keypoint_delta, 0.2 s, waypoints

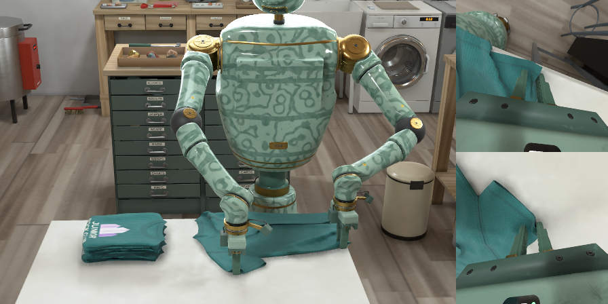R 29 1008 1576, 0 100 0, 2 0 -100, 19. L 349 1008 1719, 0 100 1, 20 1 -98, 19. Base. Camera 1803, 0 38 92, 100 -1 0

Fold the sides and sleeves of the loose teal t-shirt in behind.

R500502504500501493500501506 L500502504499501506501501493
